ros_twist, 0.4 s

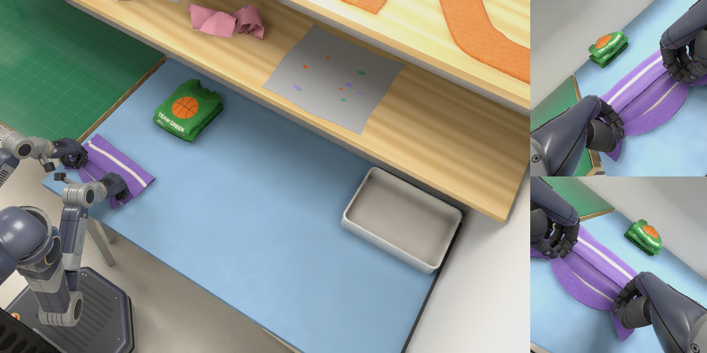R 391 -61 816, 2 9 -100, 100 5 2, 0, tips 15 45 121, 16 60 125, 3 54 124, -12 52 122, -28 54 109. L 409 100 816, 1 -9 -100, -97 23 -3, 0, tips 14 -46 121, 18 -61 125, 4 -57 124, -12 -54 122, -28 -56 110. Base. Camera -28 -826 2224, 46 24 -86, 54 -84 6

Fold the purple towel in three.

right_twist: {linear: {x: 0.012, y: -0.003, z: 0.032}, angular: {x: -0.02, y: 0.15, z: -0.01}}
right_gripper: {position: 0.000}
right_thumb: {thumb_x: 0.000, thumb_y: 0.000, thumb_z: 0.000}
right_index: {index_x: 0.000, index_y: 0.000, index_z: 0.000}
right_middle: {middle_x: 0.000, middle_y: 0.000, middle_z: 0.000}
right_ring: {ring_x: 0.000, ring_y: 0.000, ring_z: 0.000}
right_little: {little_x: 0.000, little_y: 0.000, little_z: 0.000}
left_twist: {linear: {x: 0.014, y: 0.001, z: 0.031}, angular: {x: 0.02, y: 0.16, z: 0.01}}
left_gripper: {position: 0.000}
left_thumb: {thumb_x: 0.000, thumb_y: 0.000, thumb_z: 0.000}
left_index: {index_x: 0.000, index_y: 0.000, index_z: 0.000}
left_middle: {middle_x: 0.000, middle_y: 0.000, middle_z: 0.000}
left_ring: {ring_x: 0.000, ring_y: 0.000, ring_z: 0.000}
left_little: {little_x: 0.000, little_y: 0.000, little_z: 0.000}
cmd_vel: {linear: {x: 0.000, y: 0.000}, angular: {z: 0.000}}
